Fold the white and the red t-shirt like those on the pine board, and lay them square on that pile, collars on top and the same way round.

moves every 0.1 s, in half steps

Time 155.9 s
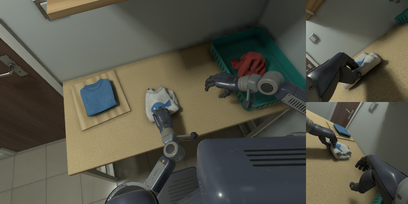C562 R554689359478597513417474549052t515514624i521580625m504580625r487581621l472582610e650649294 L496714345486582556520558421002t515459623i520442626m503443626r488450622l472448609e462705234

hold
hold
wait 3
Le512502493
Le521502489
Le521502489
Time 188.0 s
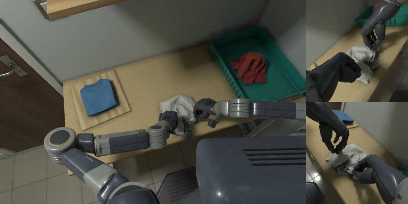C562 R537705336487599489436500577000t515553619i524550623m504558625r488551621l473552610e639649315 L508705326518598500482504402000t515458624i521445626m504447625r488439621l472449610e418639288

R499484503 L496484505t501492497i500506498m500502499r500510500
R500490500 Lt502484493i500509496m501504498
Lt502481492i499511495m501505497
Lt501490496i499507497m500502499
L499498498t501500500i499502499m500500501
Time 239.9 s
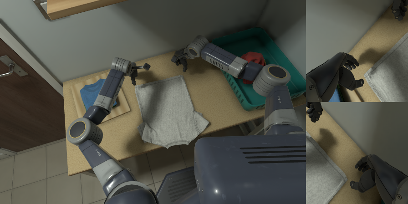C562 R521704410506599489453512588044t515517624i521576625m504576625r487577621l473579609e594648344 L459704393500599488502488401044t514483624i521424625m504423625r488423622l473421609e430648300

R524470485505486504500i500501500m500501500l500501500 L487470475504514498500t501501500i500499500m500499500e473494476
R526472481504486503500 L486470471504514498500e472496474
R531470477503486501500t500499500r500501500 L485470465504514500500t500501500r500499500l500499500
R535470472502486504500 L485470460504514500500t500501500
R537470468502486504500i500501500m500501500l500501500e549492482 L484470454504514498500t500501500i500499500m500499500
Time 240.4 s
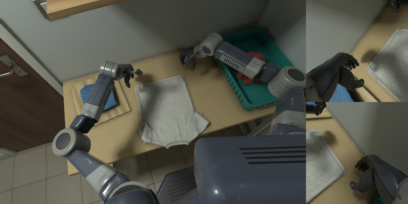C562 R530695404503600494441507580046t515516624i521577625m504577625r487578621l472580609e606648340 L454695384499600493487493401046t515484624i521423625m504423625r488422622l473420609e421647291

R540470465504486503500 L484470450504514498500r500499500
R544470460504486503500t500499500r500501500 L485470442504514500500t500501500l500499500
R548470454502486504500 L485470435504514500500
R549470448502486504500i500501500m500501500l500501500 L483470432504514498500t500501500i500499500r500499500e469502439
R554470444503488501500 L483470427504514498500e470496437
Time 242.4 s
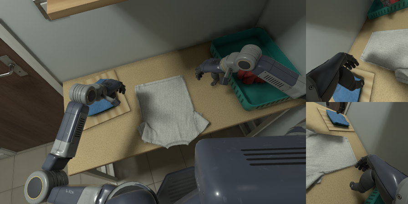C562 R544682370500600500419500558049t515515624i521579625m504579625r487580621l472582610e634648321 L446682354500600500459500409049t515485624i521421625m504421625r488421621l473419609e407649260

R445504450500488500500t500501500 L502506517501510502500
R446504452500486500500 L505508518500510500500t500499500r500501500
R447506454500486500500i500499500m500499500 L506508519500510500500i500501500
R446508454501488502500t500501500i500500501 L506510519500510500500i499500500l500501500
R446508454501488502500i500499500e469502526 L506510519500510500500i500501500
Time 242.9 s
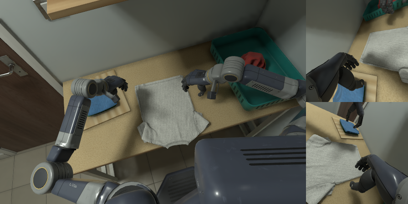C562 R528684357500600500412500548048t515516624i521579625m504578625r487579621l472581610e627649327 L447685360500600500450500413048t515485624i521422625m504422625r488422622l473419609e409650266

R447510456500486500500r500499500l500499500e465498528 L508512519502510499500t500499500
R447510456500486500500i500499500e461500528 L509514520502510499500m500501500
R447510456500486500500e458504527 L507514521500510500500r500501500
R448512458500488500500i500499500m500499500e455506527 L509514520500510500500t500495500i500502500m500502500
R448514462500488500500r500499500e453506526 L511514521500508500500t500499500i499500500m501500500l500501500
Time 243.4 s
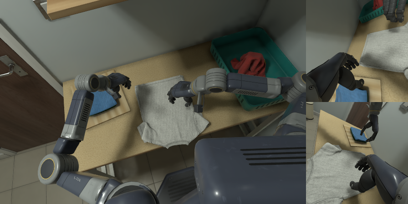C562 R513687345501600500407500536046t515516624i521577625m504578625r487578621l472580610e616649335 L449689366500600500442500419044t515482624i521423625m504423625r488422622l473420609e411652273

R448514462501486502500e455508522 L511516521501508502500i500501500m501500500
R449514461499486503500l500499500e453510519 L511516521501510502500
R449514461498488501500t500505500i500498500m500499500e449506519 L511516521500510500500m500501500
R448516462500488500500t500501500i500500501 L511518521502510499500t500499500m499500500r500501500
R447516465500488500500t500505500i500498500m500498500 L512518523502510499500t500499500i500501500m499501500
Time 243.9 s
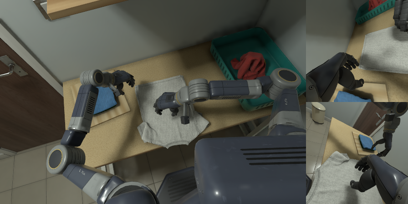C562 R498692335500600500403500524043t515519624i521576626m504576625r487577621l472579610e602650341 L452694373500600500434500425044t515482624i521423625m504423625r488423622l473421609e415653280

R449516464500486500500t500499500i500501500m501500500 L512518523500510500500i499500500l500501500
R447518465500486500500 L513518525500510500500i500501500m500501500
R442522465500488500500i500501500m500501500e437504509 L517518527502510499500i500500501r500501500
R439526463502490499500 L521522530502510499500i500501500
R436530462502490499500t500499500 L522526531502508499500
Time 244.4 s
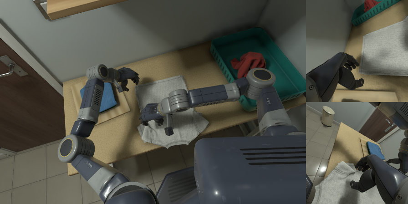C562 R483698327502600500401502513044t515518624i521576625m504577625r487577621l472579610e584652344 L456699380501600500428501431043t515482624i521424626m504424625r488424622l473421609e422655288

R440534465499488498500 L523528531502508499500
R447538470499488498500 L522530529503510501500t500499500l500501500
R463542477500488500500e459514492 L519534522501510502500m500501500
R477546483500488500500 L511538512500508500500
R489546492 L507542505
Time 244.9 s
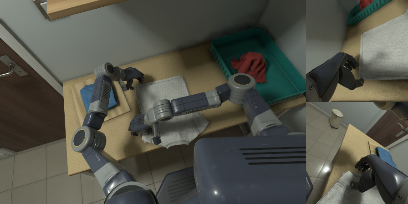C562 R470709320504600500400504501044t515517624i521576625m504577625r487577621l472579610e570656342 L461709387501600501422501437042t515481624i521425625m504425625r488424622l473422609e430658296

R498546496 L504544500e513514502
R502538499 L501538497
R504528498 L501528497
R504514498 L504514498
hold
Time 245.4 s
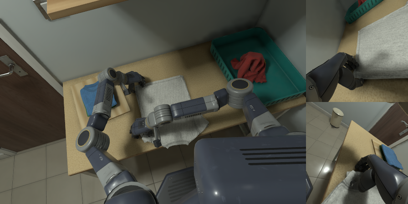C562 R470718320503600500400503501044t515517624i521576625m504576625r487577621l472579610e570662340 L461718388502600501422502437041t515481624i521425625m504426625r488424622l473422609e433661297

L501500497
Rr500496500l500497500 Lt500498500i500502500m500501500r500502500l500502500
Rt501506500i500497500m500498500r500494500l500494500 Lt500493499i500503500r500506500l500506500
Rt501514498i500493499m500496499 Lt501485497i500507499m500504499
Rt502522495i500488498m500494498 Lt501481496i500509499m500506499r500505500
Rt502524493i499486497m500493498r500497500l500497500 Lt501485496i500509498r500503500l500503500
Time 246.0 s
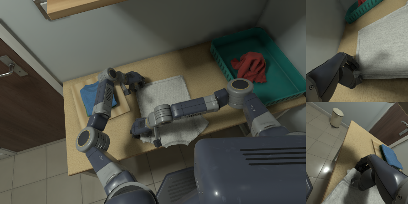C562 R470718320503600500400503501028t515529623i521571625m504573624r487572621l472573610e570662340 L461718388502600501422502438024t516469622i521430624m504429624r488430622l473428609e433661297

Rt501516495i499489498m500494499r500496500l500496500 Lt501491498i500507499m500505500r500504500l500504500
Rt500506499m500495500r500495500l500495500 Lt500497500m500504500r500505500l500505500
Rt500499502i500498501r500495500l500495500 Lt500501501i500501500l500504500
Rm500497501r500495500l500496500 Lt500500501i500502500m500503500r500504500l500504500
Rt500497502r500496500l501496500 Lt500501501r500503500l500503500
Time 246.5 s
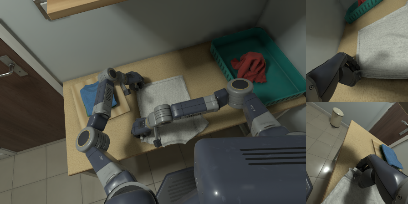C562 R470718320503600500400503501008t516541620i520562624m504566624r488566621l472568610e570662340 L461718388501600501422502438011t516461621i521437624m504434624r488435622l473433609e433661297

Rt500499501i500498500m500497501r500496500l501496500 Lt500499500i500502500m500503500
Rt500499501r500497500l500496500 Lt500494498i500505499m501504499r500502500l500502500
Rt500501501i500497500m500498500r500497500 Lt500493497m501504499r500502500l500502500
Rt500505499i500495499m500497499l500498500 Lt500492497i500505499m500504499l500502500
R502500499t501508497i500493498m500496499r500497500l500498500 Li500504500m500503500r500502500l500502500
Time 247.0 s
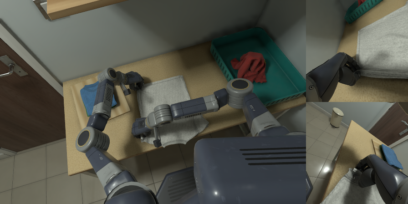C562 R470718320503600500400503501007t516540622i520561624m504563625r488561621l472562610e570662340 L461718388501600501422502437002t516457620i521441623m504438623r488439622l473437609e433661297

Rt501513495i500491497m500494498l500498500 Li500504499
Rt502515493i500489496m500494498r500498500 Lt501495499i500505499m500503500r500502500l500502500
Rt503521490i500485495m500493498l500499500 Lt501494499r500502500l500502500
Rt503522489i499484494m501493498r500498500l500498500 Lr500502500
Rt503523489i499483494 Lt501493498i499507498m500503499r500503500l500502500
Rt503523488i499482493m501492497r500498500l500498500 Lm500504499l500502500
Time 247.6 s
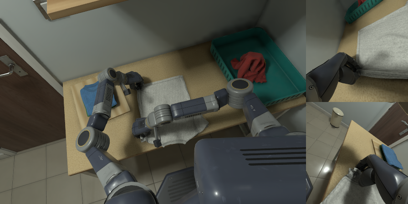C562 R470718320503600500400503501000t516544621i521560625m504559624r488557622l472558610e570662340 L461718388501600501422502437000t516455620i521441624m504441624r488443622l473441609e433661297

Rt503524488m500491497r500498500l500498500
Rt503524487i499481492r500498500 Lt501493497r500501500l500502500
Rr500498500l500498500 Lt501492497i500508497r500501500
Rt502525487i497480492m501491496r500498500 Lm500503499
Rm501491496l501498500
hold
Ri498479491m500491496r500499500 Lr500501500l500501500
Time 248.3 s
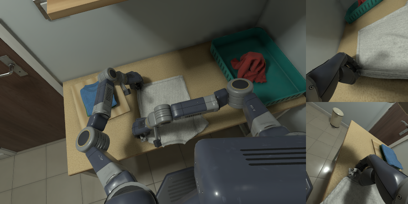C562 R470718320503600500400503501000t516546621i522560626m504557625r488554622l473555610e570662340 L461718388501600501422502438000t517455621i521441624m504443624r488445622l473443609e433661297

Li499509497m501503499
Rr500499500
Rt503524487i495481492r500499500l500499500
Rm501491496 Lt501491497
Lm500503499
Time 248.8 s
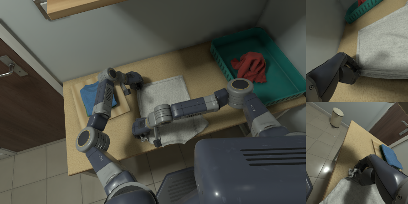C562 R470718320503600500400503501000t515547621i523558625m504557624r487552622l473554610e570662340 L461718387501600501422502438000t516455621i520441625m505443624r488446622l473444609e433661297

Ri496480492
Rm500490496 Lm500504499
Li500510497r500501500l500501500
Rt505525486i499479491r500499500
Rl500499500 Lt501491496m500504498
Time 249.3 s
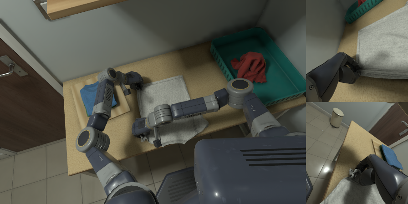C562 R470718319503600499400503501000t513546621i518558626m503557625r487552622l473554610e570662340 L461718388501600501422502437000t517455621i521442625m504443625r488446622l473445609e433661297

Lt500490496r500501500
Li499510497
Lm500504499
R503500501
R503496501502500504500 L502496499t501489495i500511496l500501500
R504488503501500506500 L502492499499500503500m500504498r500501500
R507480501499500510500 L504488500
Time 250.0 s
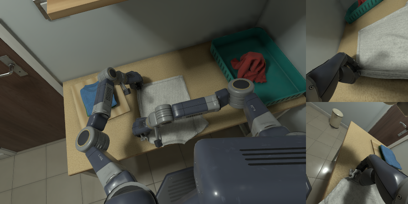C562 R470717320502600500400502501000t512546621i517558626m503557625r487551622l473553610e571662340 L461718388501600501422501438000t517455622i521442625m504444625r488447622l473445609e432661297

R511474499500500513500e529500503 L509484500497500504500
R513472500501500515500e538502502 L511480499497500504500
R516474500501500518500e545508498 L512480500497500504500
R521476500500498521500 L510482501496502505500
R523480501498496522500 L515484503495502507500
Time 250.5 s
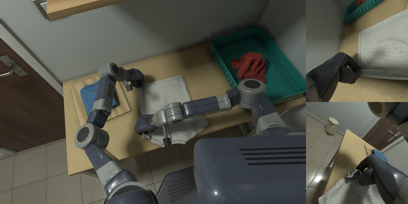C562 R473710320485599500401485500000t512546621i517558626m503557625r487551622l473553610e583664340 L463713388497600498422496438000t517455622i522442625m504446624r488448622l473446609e433657299

R529484503499496523500 L521486505493502508500
R533486502499496523500 L523486504493504508500
R535490501499494523500 L523490504493504508500
R533494502499494523500 L521494505496504509500
R529500503499496523500e555496484 L521498505496504509500
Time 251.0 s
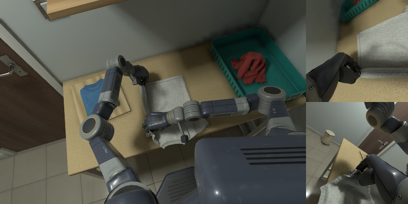C562 R481706322463593498407463496000t512546621i517558626m503557625r487551622l473553610e601669334 L468711390489599492420486441000t517455622i522442625m504446624r488448622l473446609e439653305

R528508501499496519500e546482493 L521500505495502507500
R528514501499496519500e537468501 L520504503495502507500
R528520505498498517500e534478495 L517508502495502507500
R527524508499500514500e535530465 L515510503497502506500
R519518501500498513500e531568440 L513510502497502504500
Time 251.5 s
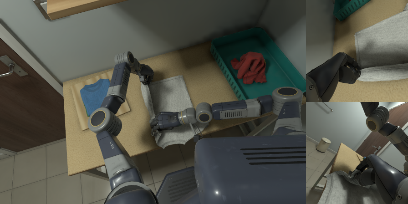C562 R488711324448585496415448495000t512546621i517558626m503557625r487551622l473553610e613667330 L473712391482598488420478444000t517455622i522442625m504446624r488448622l473446609e446650310

R511510494500496512500e519572435 L511508499497502504500
R505506497501498506500e508552452 L506504499
Re501526477
Re499508494
R499500498500500500500e499502498
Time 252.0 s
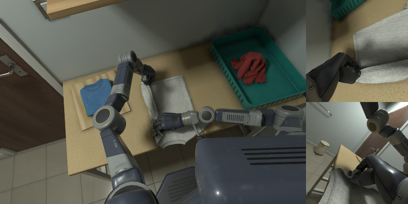C562 R489712323443582496418443494000t512546621i517558626m503557625r487551622l473553610e616679319 L474714392480597486420476445000t517455622i522442625m504446624r488448622l473446609e449650311

hold
hold
R504498498 L508500498
R506500499 L513500500
R509500500 L516500500
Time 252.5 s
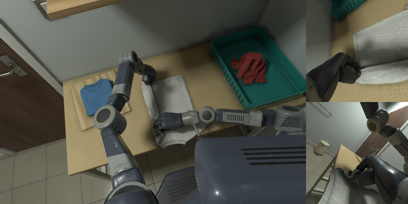C562 R490713323443582496418443494000t512546621i517558626m503557625r487551622l473553610e616679318 L475714392480597487420476445000t517455622i522442625m504446624r488448622l473446609e450650312

R509500500 L516500500
R506500499 L516502500
R506500499 L516502500
hold
hold
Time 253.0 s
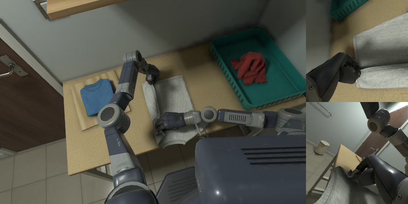C562 R492713324443582496418443494000t512546621i517558626m503557625r487551622l473553610e618680316 L480715393480597486420476445000t517455622i522442625m504446624r488448622l473446609e453650313

R499498498
hold
L501498497
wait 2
Rt506518492i503483494m502492497r500501500l500502500 Lt500493498i499508498m501502500r500499500l500499500
R501498497t504501500i503493498m502499499r500506500l500505500 L501498497t499504501i499502499m500497501r500494500l499494500
